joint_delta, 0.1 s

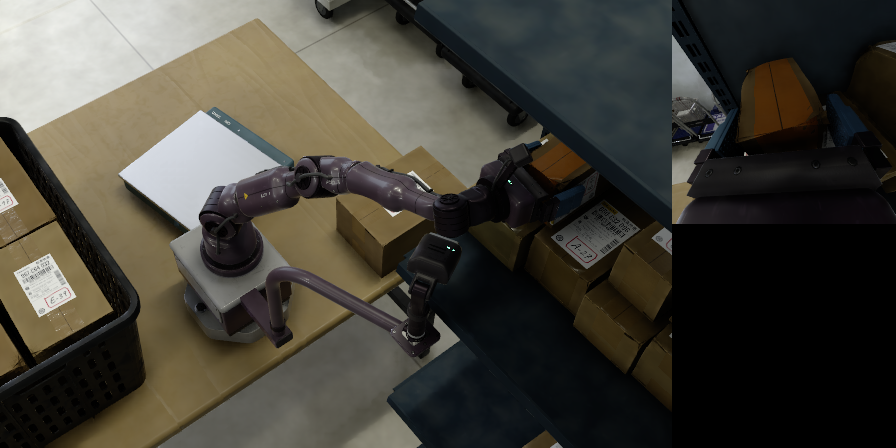R joints 56 41 -49 34 112 78 110, 324 -478 653, 98 -16 -8, -15 -99 7, 94. Camera -426 -961 1693, 34 47 -81, 80 -60 -2

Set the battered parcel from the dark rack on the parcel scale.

R496504503497501490499500
